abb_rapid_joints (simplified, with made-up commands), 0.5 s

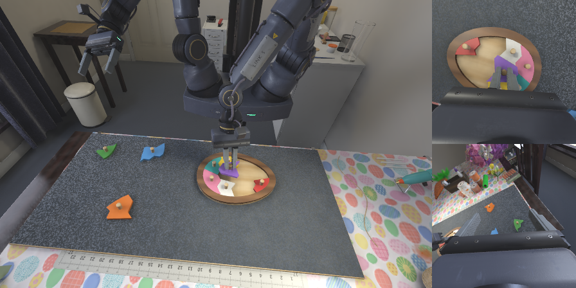R joints 47 -19 -24 132 67 45 77, 290 -459 294, 85 -9 -52, -25 -94 -25, 110. L joints -36 52 0 107 -62 35 101, 445 -18 78, 33 8 -94, 23 -97 0, 12. Torso joints 499. Base. Camera 870 -42 593, -71 -4 -71, -8 100 3
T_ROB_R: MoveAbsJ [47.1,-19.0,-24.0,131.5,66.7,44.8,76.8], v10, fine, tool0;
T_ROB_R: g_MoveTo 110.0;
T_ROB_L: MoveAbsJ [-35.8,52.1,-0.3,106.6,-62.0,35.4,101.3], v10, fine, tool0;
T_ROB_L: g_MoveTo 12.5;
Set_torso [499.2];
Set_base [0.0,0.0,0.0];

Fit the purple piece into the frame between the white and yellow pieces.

T_ROB_R: MoveAbsJ [47.1,-18.8,-24.2,131.6,67.0,44.8,76.5], v10, fine, tool0;
T_ROB_L: MoveAbsJ [-36.7,55.4,-2.4,106.8,-65.9,32.6,106.6], v50, fine, tool0;
T_ROB_L: g_MoveTo 0.0;
Set_torso [500.1];
Set_base [-0.1,0.0,0.0];
